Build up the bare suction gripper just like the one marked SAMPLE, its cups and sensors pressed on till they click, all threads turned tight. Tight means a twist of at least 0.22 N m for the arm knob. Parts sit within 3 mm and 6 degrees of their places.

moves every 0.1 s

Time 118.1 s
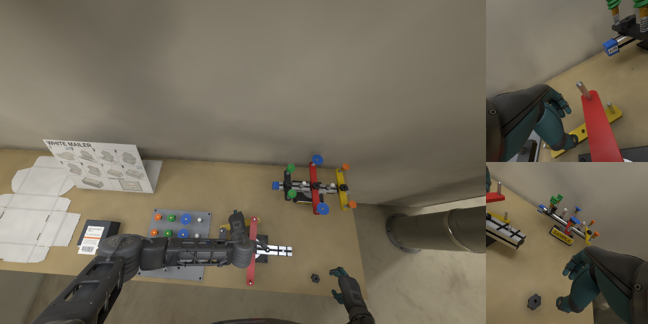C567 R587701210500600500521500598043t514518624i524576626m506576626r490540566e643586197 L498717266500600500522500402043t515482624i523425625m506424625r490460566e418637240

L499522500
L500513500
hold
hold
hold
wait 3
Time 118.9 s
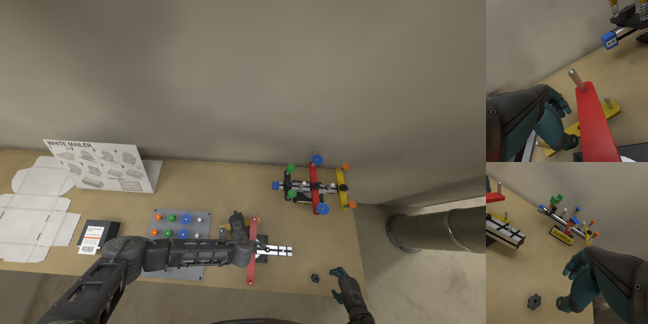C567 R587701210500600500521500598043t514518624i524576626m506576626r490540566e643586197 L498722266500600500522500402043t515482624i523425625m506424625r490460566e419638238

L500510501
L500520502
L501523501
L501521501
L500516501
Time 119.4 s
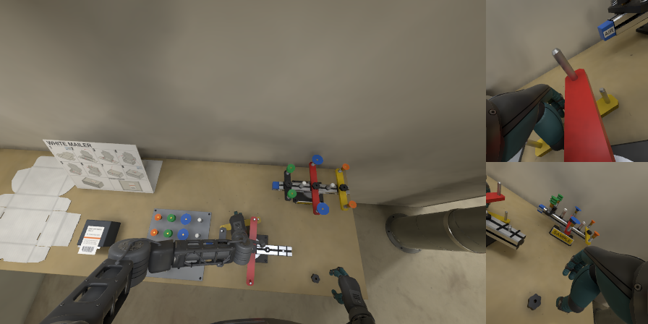C567 R587701210500600500521500598043t514518624i524576626m506576626r490540566e643586197 L499731267500600500522500402043t515482624i523425625m506424625r490460566e423640237

L500510500e506501501
L500505500
hold
hold
Lt500493500i501505500m500505500
Lt500487500i500512500m500511500
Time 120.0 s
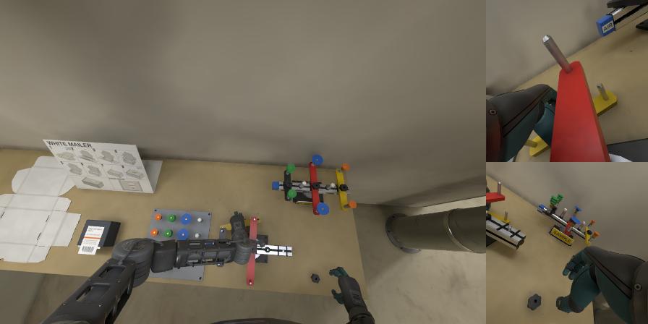C567 R587701210500600500521500598043t514518624i524576626m506576626r490540566e643586196 L499733267500600500522500402042t515482624i523426625m506425625r490460566e425640237

Lm500511500
Lt500498500i500501500m500501500
Lt501486496i499506498m500505498r500500499
Lt503470489i498513495m500512494r500500497
L499500500t505461483i497520493m499518492
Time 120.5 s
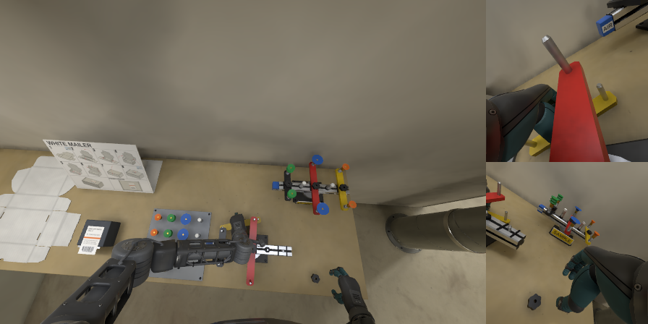C567 R587701210500600500521500598043t514518624i524576626m506576626r490540566e643586197 L499733267500600500522500402024t515472624i523433625m507433624r490460564e425640237

L498491501r500500497
L497482505t505462483i498521493m499519492r500500497
L494478521
L491478533500501500500t504463483i498522492r500500497e487488516
L494466525500503500500e483485518
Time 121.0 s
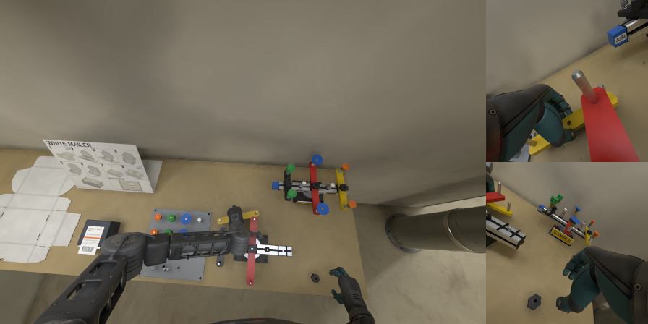C567 R587701210500600500521500598043t514518624i524576626m506576626r490540566e643586197 L496724276500600500521500402023t515472624i524434625m507433624r490460560e420637241

L501453508500505500500i497520493r500499497e482485514
L506447497500506500500e483487511
L507446496500507500500e486487511
L508446495500509500500r500499498e488487512
L511449493500511500500e492487512
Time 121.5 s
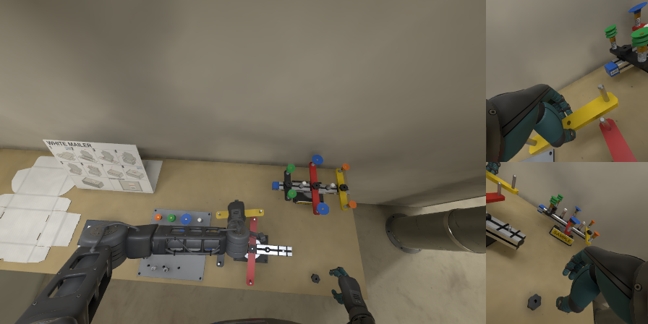C567 R587701210500600500521500598043t514518624i524576626m506576626r490540566e643586197 L499696275500600500507500400023t514472624i524434625m507433625r490458557e411629247

L514463490500514501500e496489511
L516477488500517500500e499491510
L517489487499519500500
L517495487499519500500
L518498487500519500500
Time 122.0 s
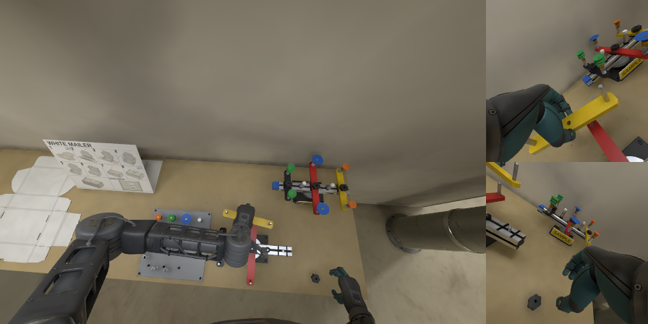C567 R587701210500600500521500598043t514518624i524576626m506576626r490540566e643586197 L506687269500600500478500402023t514472624i524434625m507433625r490458556e410625252

L518499487500518500500t506462483r500499500
L518500487500518500500e505494510
L518500487500519499500
L517499487500519499500
L517499486499519500500
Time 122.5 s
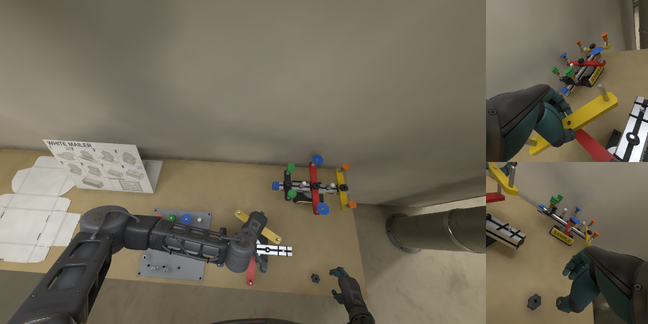C567 R587701210500600500521500598043t514518624i524576626m506576626r490540566e643586197 L516687261500600501446500416023t515472624i524434625m507433625r490457556e413622257

L518499487499519500500
L518500488499519500500e510492512
L517499487500518500500e511491513
L517499487500518500500e512492512
L518500487499519499500e512492511
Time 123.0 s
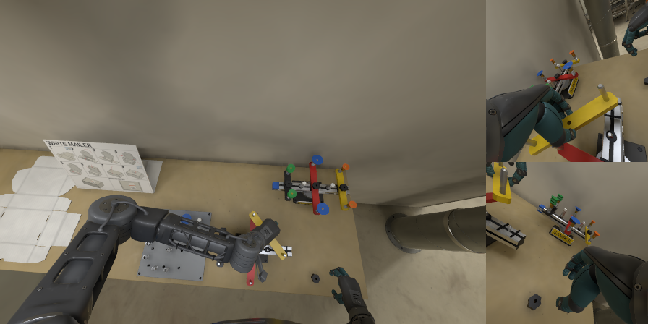C567 R587701210500600500521500598043t514518624i524576626m506576626r490540566e643586197 L526687253500600500419500442023t515472624i524434625m507433625r490457556e419619262

L518501487499519499500e514492512
L517504487500519500500e516492511
L517508487500518500500e519493510
L518511487500518500500e520494509
L518512487500519500500e519499505
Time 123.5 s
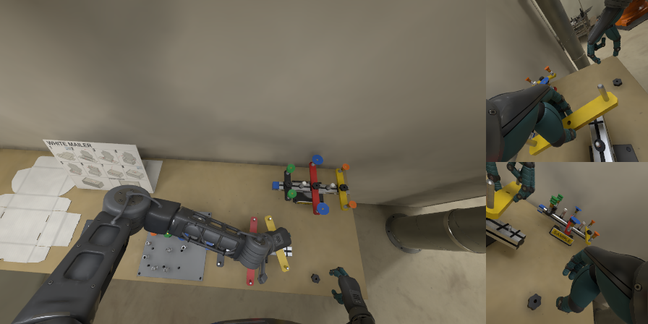C567 R587701210500600500521500598043t514518624i524576626m506576626r490540566e643586197 L535691246500600500404500473023t515472624i524434625m507433625r490457556e428615268

L517511487499519500500e517502501
L517511487499518500500e518503500
L517511488499517500500e519503500
L515511488500516500500e517504498
L510511492500511500500e510507495
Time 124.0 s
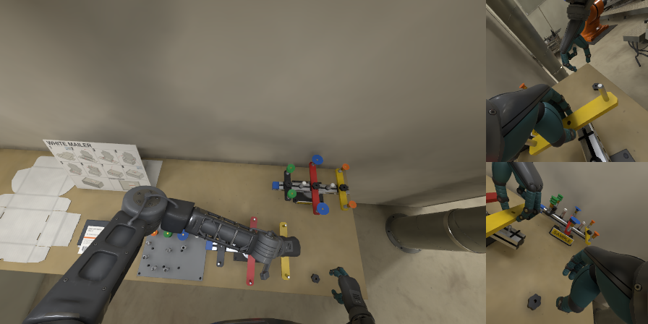C567 R587701210500600500521500598043t514518624i524576626m506576626r490540566e643586197 L543698239499600500400499504023t515472624i524434625m507433625r490457556e438617268

L505512496500506500500
L501508499
hold
hold
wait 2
L499502498499499499500
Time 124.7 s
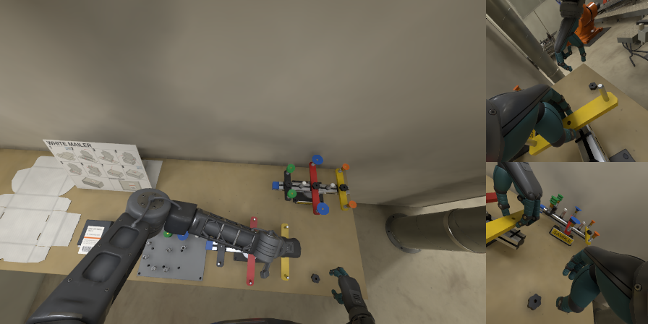C567 R587701210500600500521500598043t514518624i524576626m506576626r490540566e643586197 L544700239499600500400499507023t515472624i524434625m507433625r490457556e440619266

L498505496499498499500
L498507497500498499500
L499506499
L500506500t507462483
L500507500
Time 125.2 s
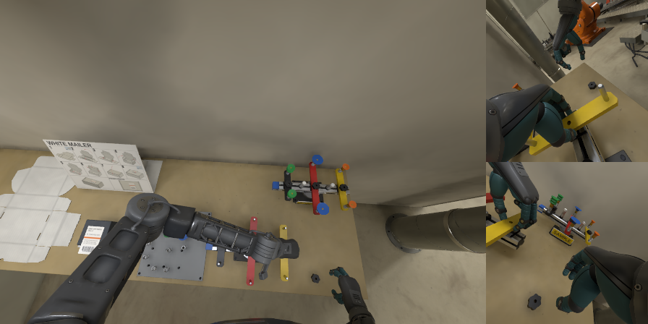C567 R587701210500600500521500598043t514518624i524576626m506576626r490540566e643586197 L543703238501600499400501505023t515472624i524434625m507433625r490457556e438622264

L500508500
L499508500
hold
Lt504463483m499517493
hold
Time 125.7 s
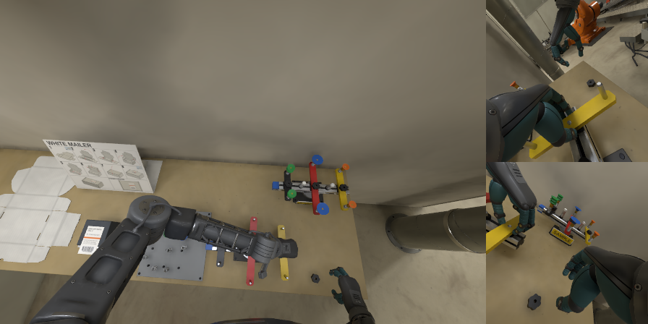C567 R587701210500600500521500598043t514518624i524576626m506576626r490540566e643586197 L543707238501600499400501505023t517472624i524434625m507434624r490457556e439623263

hold
L499500499t502480494i498511497m499509497
Lt501500500i500501500m500501500
Lt500502500i500498500m500498500
Lt501504500i500496500m500496500
Lt500507500i500494500m500494500r500501502
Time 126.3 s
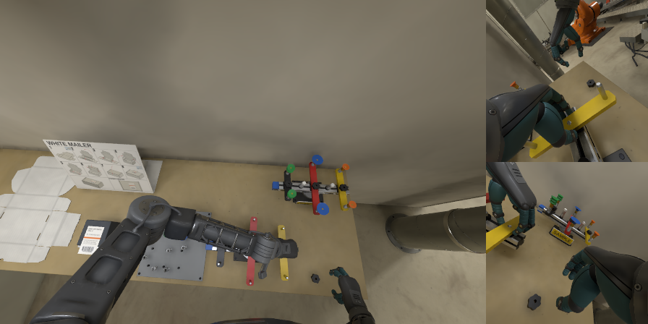C567 R587701210500600500521500598043t514518624i524576626m506576626r490540566e643586197 L543707238501600499400501505029t517475624i524431626m507431625r490457556e438623263

Lt499506500i500494500m500494500r500502506
Lt498503500i500498500m500498500r500503507
Li499500500r500502506
Lt499499500r500501504
Lr500500503
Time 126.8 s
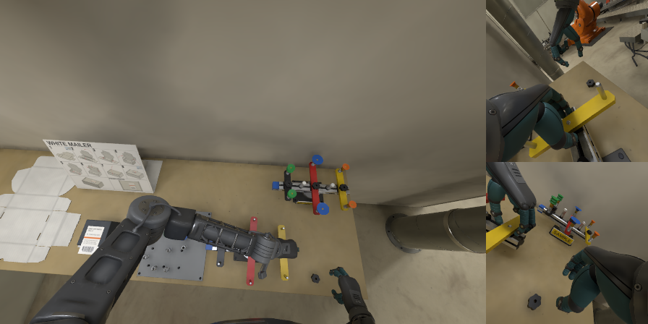C567 R587701210500600500521500598043t514518624i524576626m506576626r490540566e643586197 L543707238501600499400501505038t515480624i524427626m507427625r490460564e438623263

hold
hold
Lt500489500i500511500m500511500
Lt500491499i500505499m499504499
Lt500497500i500505500m500503500
Lt500495499i500506499m499504499
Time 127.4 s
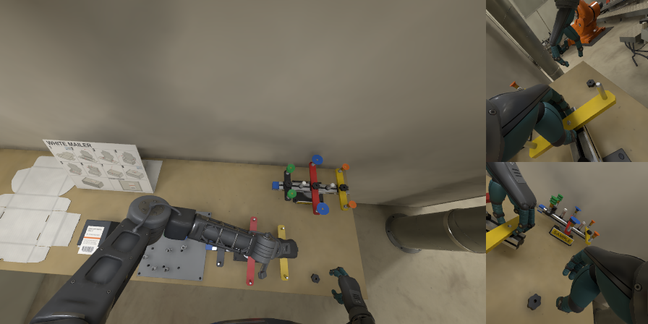C567 R587701210500600500521500598043t514518624i524576626m506576626r490540566e643586197 L543707238501600499400501505028t515474624i524431626m506431625r490460566e438623263

L500500500t502479494i499514497m499512496r500500498
Lt504465486i497521493m499519492r500500497
Lt505460482i497522492m499520491
Li497523491m499520491r500500497
Lt504461482r500500497
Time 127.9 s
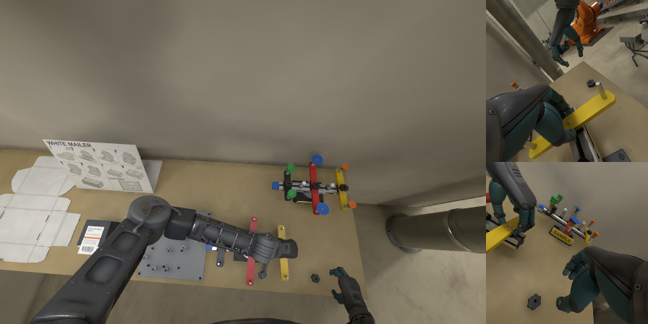C567 R587701210500600500521500598043t514518624i524576626m506576626r490540566e643586197 L543707238501600499400501505023t515472624i524433626m505434625r490460562e438623262

Lm500520491
Lt504462483i496522492m500519492r500500497
L500500500500502501500t504464484i496521493m500518492
L500500500500505501500t504465485i496520493r500499497e504495505
L500500501500506500500t504466486m500517493
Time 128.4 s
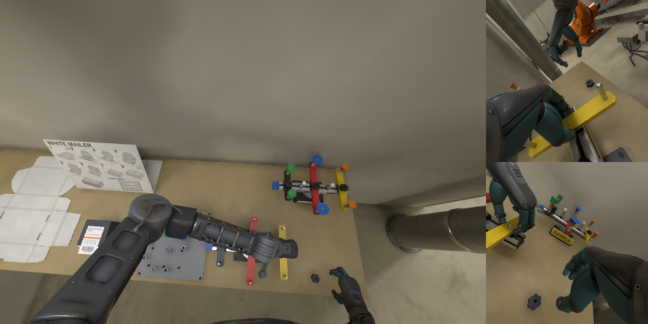C567 R587701210500600500521500598043t514518624i524576626m506576626r490540566e643586197 L543707238500600499400500508024t514472624i523434626m506434625r490460558e439622264

Lt504467486i498519493
Lt504468487r500499499
Li498519494m499516493
Li497518494r500499499
Lt502483495i498509497m499508497
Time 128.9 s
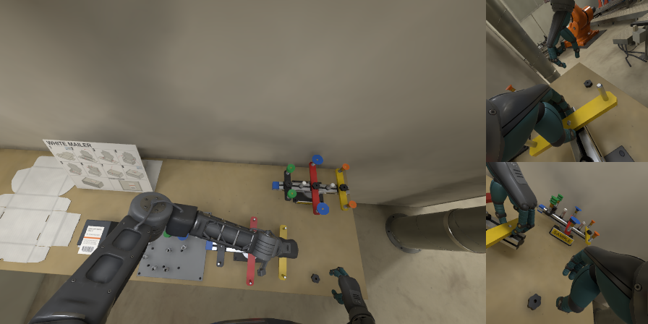C567 R587701210500600500521500598043t514518624i524576626m506576626r490540566e643586197 L543707238500600499401500511024t514472624i524434626m506433625r490458556e440621264

Lt500501500i500501500m501500500r500501500
Lt500502500i500498500m501498500r500501501
Lt500504500i500496500m501496500
Lt500507500i500493500m500493500r500501503
Lt500506500m499493500r500501505
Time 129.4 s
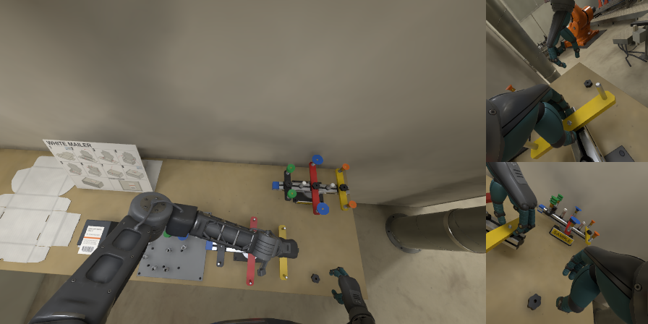C567 R587701210500600500521500598043t514518624i524576626m506576626r490540566e643586197 L543707238500600499401500511033t514477624i524429626m507429625r490459557e440621264

Lt500503500i500497500m499498500r500501506
Li500500499r500500506
Lt501499500
Li500501500r500500503
hold
hold
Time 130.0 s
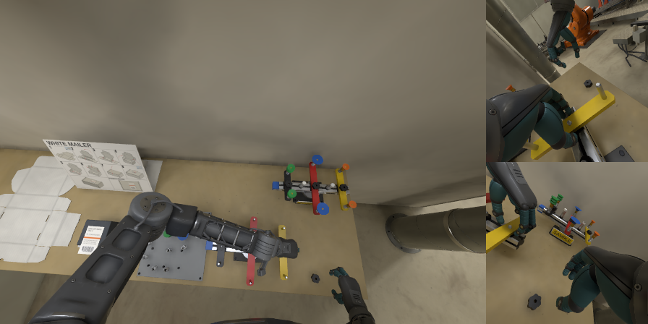C567 R587701210500600500521500598043t514518624i524576626m506576626r490540566e643586197 L543707238500600499401500511037t515479624i524427625m506427625r490460566e440621264

R498516498 L496488501500499500500
R495532497 L489475502500497500500
R492544495e485534478 L475471506500492500500
R493546496e482536481 L463473509500488500500
R494539497 L455477511500486500500
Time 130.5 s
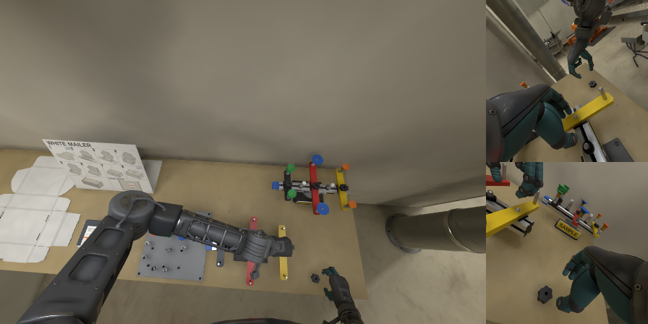C566 R583716210500600500520500598043t514518624i524576626m506576626r490540566e635598191 L532694242501600499400501500037t515479624i524427626m506427625r490460566e424617265

R496528498 L453481512500486500500
R500514499 L452488512500485500500
R500504500 L450493512500484501500
L449495512500484501500e450489473
L448495513500484500500e452484472
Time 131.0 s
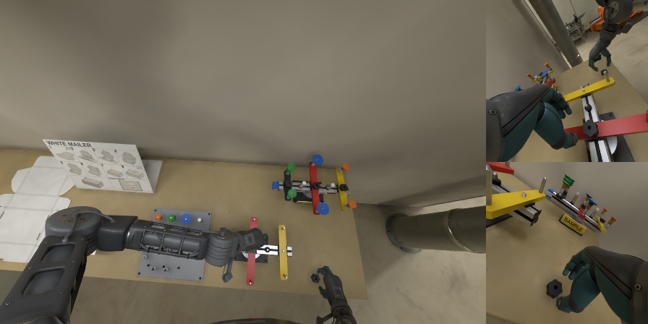C567 R584725208500600500521500598043t514518624i524576626m506576626r490540566e633604185 L511689247501600499403500476037t515479624i524427626m506427625r490460566e398615254

R500500500 L448495513500484500500
L449495513500484501500
L450495512500485501500
L449495513500485500500
L449498512500484500500
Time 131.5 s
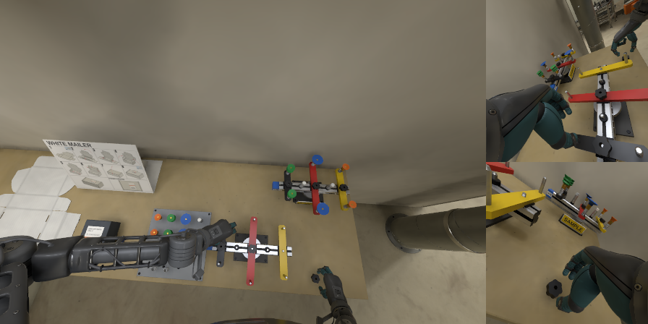C567 R584725208500600500521500598043t514518624i524576626m506576626r490540566e633604185 L484686254501600499414500449037t515479624i524427626m506427625r490460566e375604236

L449502512501484500500
L450508512501485500500e481478471
L450513513500485501500
L451514513500485501500
L453514511500485500500
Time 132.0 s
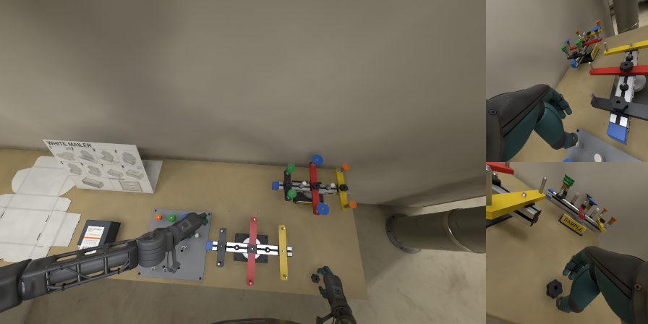C567 R584725208500600500521500598043t514518624i524576626m506576626r490540566e633605185 L455691262500600500434500425037t515479624i524427626m506427625r490460566e365593220

L461511509500487500500
L471508507500491500500
L485505504500495500500
hold
hold
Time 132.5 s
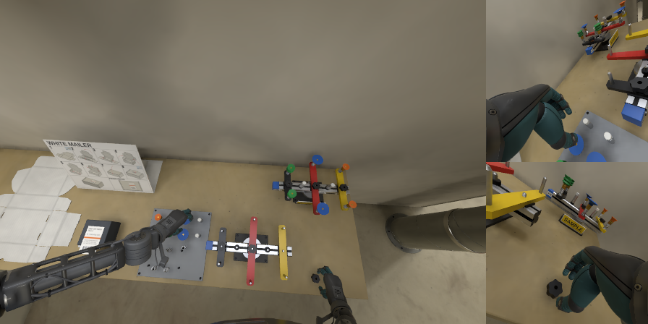C567 R584725208500600500521500598043t514518624i524576626m506576626r490540566e633605185 L442694265501600499446500416037t515479624i524427626m506427625r490460566e363590215

hold
R495509500500501500500
R491517501500502500500
R492518501500502500500
R498513500
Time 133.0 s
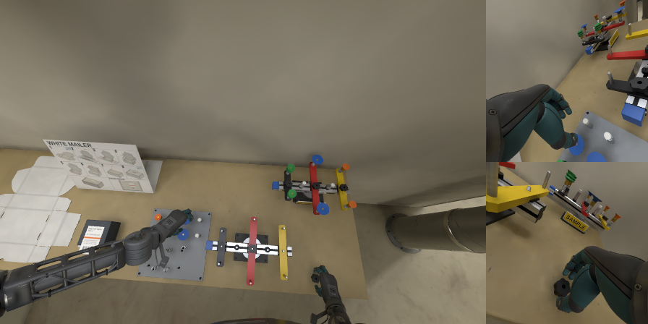C567 R581730208500600500523500597043t514518624i524576626m506576626r490540566e630609183 L442694265501600500446500416037t515479624i524427626m506427625r490460566e363590215

R501507500
L500500500
hold
Rt501505501i500494500m500494500
hold
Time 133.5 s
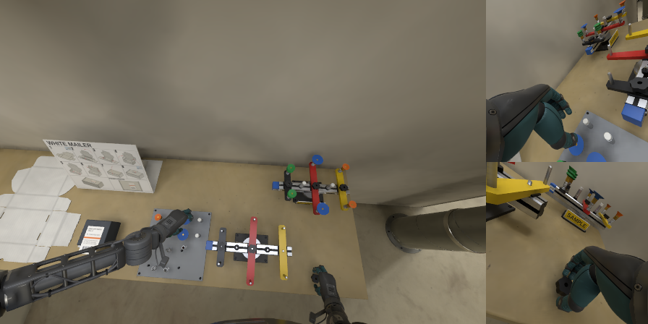C567 R581732208500600500523500597042t514518624i524575626m506575626r490540566e629611183 L442694265501600500446500416037t515479624i524427626m506427625r490460566e363590215

Rt501505500i500494500m500494500
Rt500506500i500494500m500494500
Rt500506500i500494500m500494500
Rt500500499i500498500m500494500
Rt500505499i499497499m500498499
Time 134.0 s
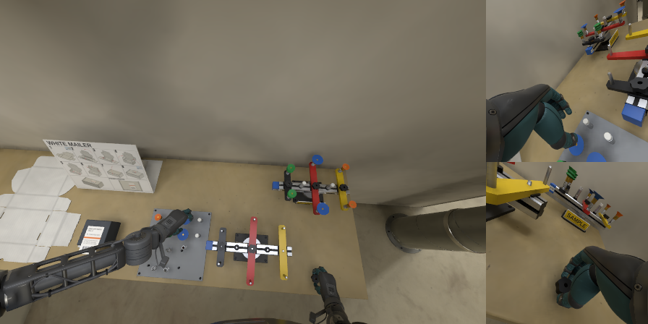C567 R581732208500600500523500597029t515522625i524567626m506566626r490540566e629611183 L442694265501600500446500416037t515479624i524427626m506427625r490460566e363590215

Rt501512497i499495498m500496498r500501498
Rt501519496i499493498m500495497r500500497
Rt501514497i499494499m500495498
R500498500i499493499m500494498r500500497
R498492501500497500500i499492498r500500497
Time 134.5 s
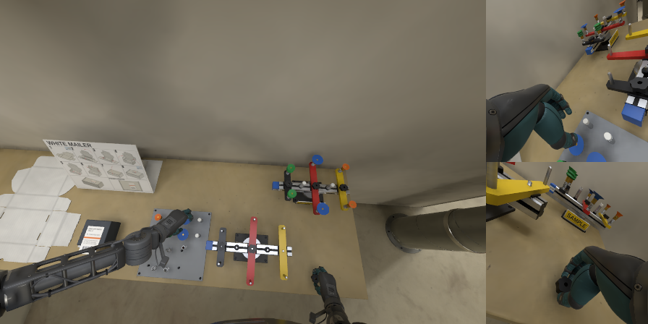C567 R581732208500600500523500597027t515525624i524567626m507567625r490540562e629610183 L442694265501600500446500416037t515479624i524427626m506427625r490460566e363590215

R497486502500494500500
R494484505500488500500r500500497
R491485507500483500500
R489486509500481500500
R489486508500481500500t501513497i499493498r500501498
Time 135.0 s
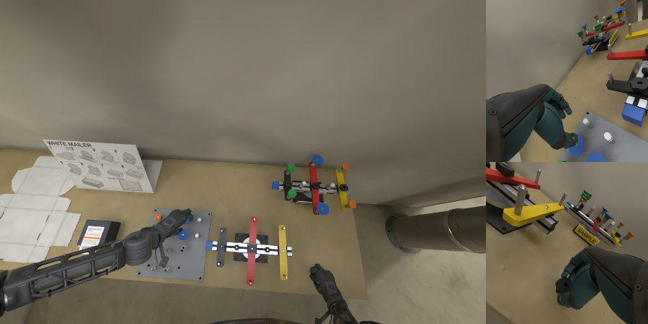C567 R577724211500600500496500600027t515524625i524567626m507566625r490540558e634605187 L442694265501600500446500416037t515479624i524427626m506427625r490460566e363590215

R489486508500480500500
R489486508500480500500
R489486509500481500500r500501499
R489486509500481500500
R489486508500480500500
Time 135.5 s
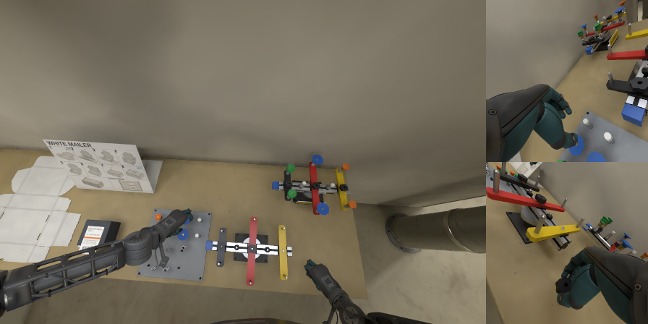C567 R571716216501600500461500592027t515524625i524567625m507566625r490542556e638598194 L442694265501600500446500416037t515479624i524427626m506427625r490460566e363590215

R489487508500480500500m499494498r499501499
R489487509500481500500
R489486509500481501500
R489486508500481501500
R489486508500481500500
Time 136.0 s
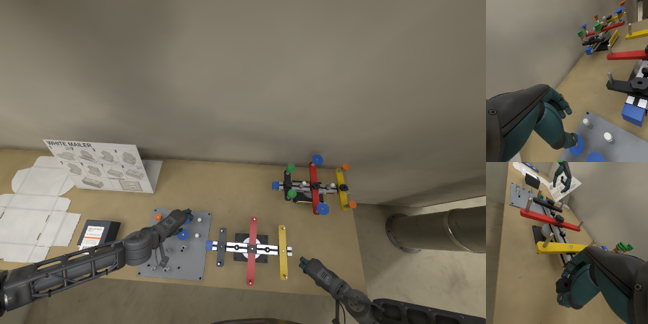C567 R565709220500600500431500573027t515524625i524567625m506566625r489543556e642592201 L442694265501600500446500416037t515479624i524427626m506427625r490460566e363590215

R488486508499481500500
R489486509500480500500
R489486509500480500500
R489487509500481500500
R489490509499481500500
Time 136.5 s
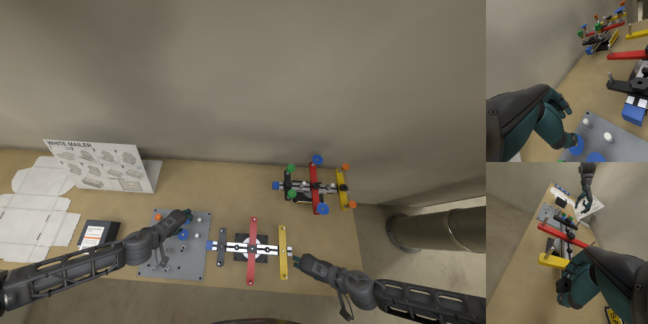C567 R559702225500600500410500544027t515524625i524567625m506566625r489543556e643588208 L442694265501600500446500416037t515479624i524427626m506427625r490460566e363590215

R490493508500481500500
R490494508500482500500
R491495507500483500500
R490496507500483500500t501514497
R490497507500483500500t501513497
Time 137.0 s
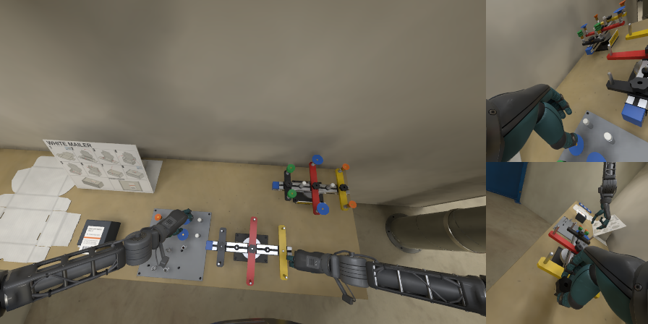C567 R555699229500600500401500516027t515524625i524567625m506566625r489543556e642588217 L442694265501600500446500416037t515479624i524427626m506427625r490460566e363590215

R490497507499483500500
R490497508499482500500
R489498509500481500500e492503530
R489498509500480500500
R489498509500480500500
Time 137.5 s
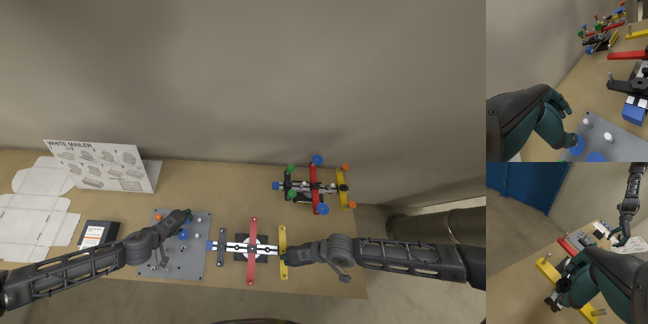C567 R549698233500600500402500478027t515524625i524567625m506566625r489543556e639590231 L442694265501600500446500416037t515479624i524427626m506427625r490460566e363590215

R489498508500480500500
R488498508500481500500
R489498508500482499500
R491500508500484499500
R494505505500489500500
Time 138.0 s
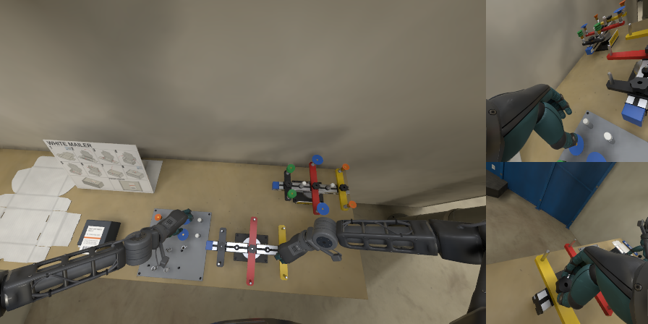C567 R544698238500600500414500448027t515524625i524567625m506566625r489543556e633593244 L442694265501600500446500416037t515479624i524427626m506427625r490460566e363590215

R497508503499494500500
R499506500
R499502500500500500500
hold
R500500500
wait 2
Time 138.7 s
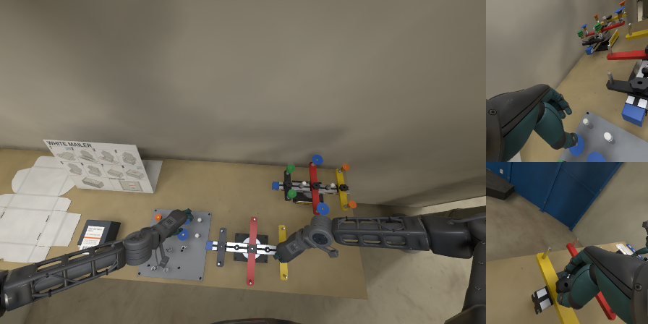C567 R543700238500600500416500446027t515524625i524567625m506566625r489543556e631595246 L442694265501600500446500416037t515479624i524427626m506427625r490460566e363590215

R500503500
R499506500499500500500
R499507499
R500506500
R500505500
